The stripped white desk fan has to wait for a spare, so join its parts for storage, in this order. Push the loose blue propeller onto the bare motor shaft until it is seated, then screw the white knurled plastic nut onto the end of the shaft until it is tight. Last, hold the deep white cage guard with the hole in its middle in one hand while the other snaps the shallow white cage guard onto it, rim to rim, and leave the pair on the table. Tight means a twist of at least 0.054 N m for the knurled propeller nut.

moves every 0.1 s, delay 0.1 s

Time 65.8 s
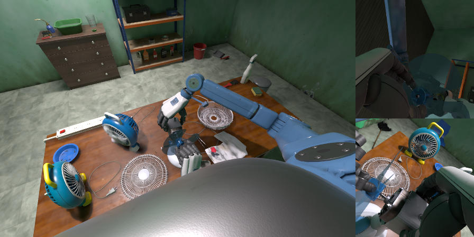C550 R494661379500600500409500458069t522522677i530614678m505611678r482607673l461608655e612615340 L505664349451513586447574459022t520464676i521406678m509436589r486439579l469441573e415655244

L498499501501500497500
L498499501501500497500
L498499501502500498500
L498499501502500498500
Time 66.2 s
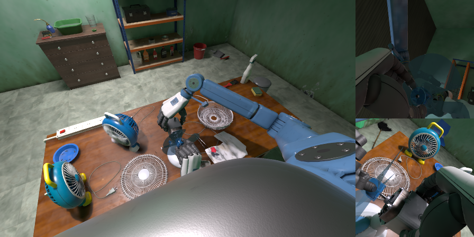C550 R494661379500600500409500458069t522522677i530614678m505611678r482607673l461608655e612615340 L505664349452514586449576460022t520464676i521406678m509436589r486439579l469441573e415656244

L498499502501500498500
hold
L498499501
hold
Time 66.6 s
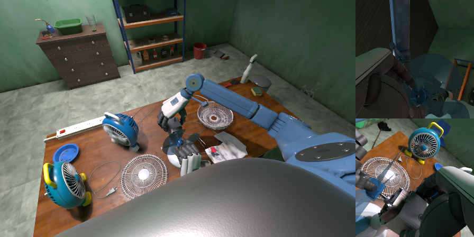C550 R494661379500600500409500458069t522522677i530614678m505611678r482607673l461608655e612615340 L505664349452514587451578461022t520464676i521406678m509436589r486439579l469441573e415656244

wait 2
L498499502t502481496i502517495r499500500
L497499503t503476494i504521493
L497499504t503475494i504522494
L497499504t503476494
L497500505
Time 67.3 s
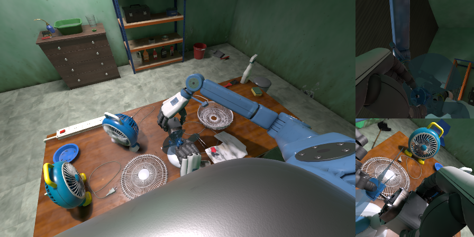C550 R494661379500600500409500459069t521522677i530614678m505611678r482607673l461608655e612615340 L505664350452514587451578461022t520464676i522406678m509436589r485439580l469441573e415656244

hold
hold
L496500504
L496500505
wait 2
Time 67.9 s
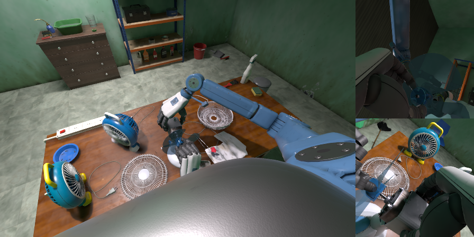C550 R494661379500600500409499459069t521522677i530613678m505611678r482607673l461608655e612615340 L505663350452514587451578461022t520464676i522406678m509436589r485439580l469441573e415655244

hold
hold
Rt504531494m501489497r500496499
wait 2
Rt502518498i500489499m501494499r500498500 L497500502t504477494i502520494
Rt500502500i500499500m500499500r501500500 L498501501t504479495i502518495l500500499
Rt500499500i500501500m500501500r500501500l500501500 L498501499t504481496i502517496
L499500498t503482496i502516496
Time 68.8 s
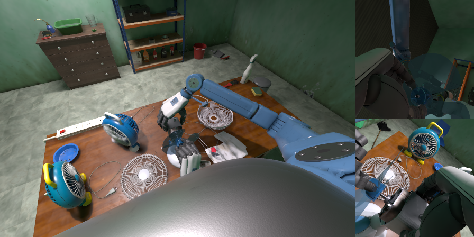C550 R494661379500600500409500459072t521521677i530615678m505612678r482608673l461608655e612615340 L505664350452514587451578461022t521464676i521406678m509436589r485439579l468441572e415656244

Rt500499500i500501500m500501500r500501500l500502500 Li502515496
Rt500499500r500501500l500502500 L499500499t502483496i502515496
Rt500495500i500504500m500504500r500505500l500505500 Lt502484496
Rt500492500i500508500m500508500r501511500l501507500 Lt502484497
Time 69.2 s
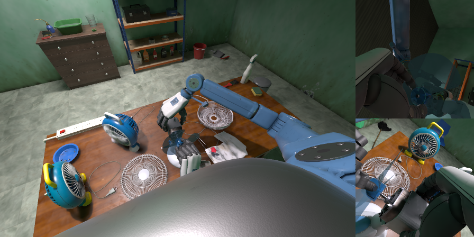C550 R494661378500600500409500458075t521519677i529617678m505614678r482610673l461611655e612615340 L504664349452513587451578461021t522464676i521405678m509436589r485439579l468441572e415656244

Rt500491500i500510500m500511500r501515499l500515500
Rt501494500i500506500m500506500r500510500
Ri500501500
Ri500497500 L499499499502500496500
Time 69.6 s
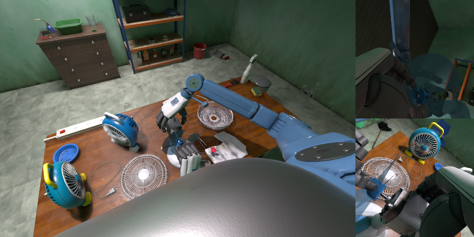C550 R494661378500600500409500458094t521510677i530626678m505624678r482624673l461626655e612615340 L504664349452513587451578461021t522463677i521405678m509436589r485439579l468441572e415656244

L499499499504500492500
L499499499504499492500
L499499499t501485497i502515497
hold
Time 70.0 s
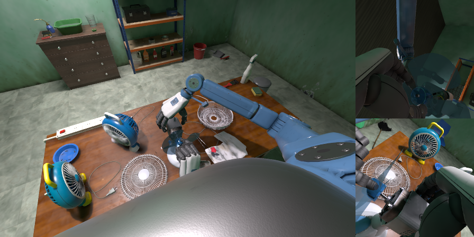C550 R494661378500600500409500458093t521510677i530623678m505624678r482624673l461626655e612615340 L504664349453514587458583464021t522463677i521405678m509436589r485439579l468441572e417656243

L499499499500500500500
hold
L499499497
L501499494
L501499492502500496500
